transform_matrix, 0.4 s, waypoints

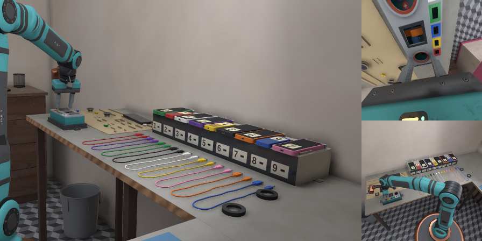R 267 599 71, -11 27 -96, -93 -36 0, 45. Camera 289 -1100 360, 29 94 -20, 96 -29 5
matrix: 0.346 -0.932 -0.106 0.267 -0.891 -0.362 0.274 0.599 -0.294 -0.001 -0.956 0.071; gripper: 0.045

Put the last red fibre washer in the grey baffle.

matrix: 0.362 -0.929 -0.078 0.303 -0.907 -0.370 0.201 0.601 -0.216 -0.002 -0.977 0.089; gripper: 0.050
